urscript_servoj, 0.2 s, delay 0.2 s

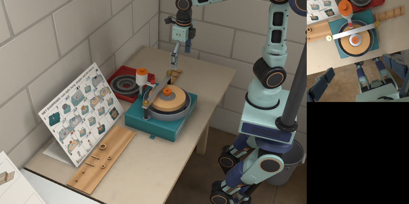R joints -31 0 -27 110 0 69 11, 406 22 1145, 0 0 -100, -13 -99 0, 138. Torso joints 381. Base. Camera 90 1328 2032, 25 -72 -64, -95 -33 1
servoj([-0.5357, 0.0039, -0.4769, 1.9247, -0.0001, 1.2095, 0.1882])
rq_move(0)
set_torso([0.381])
set_base([0.000, 0.000, 0.0000])

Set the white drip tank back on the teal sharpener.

halt
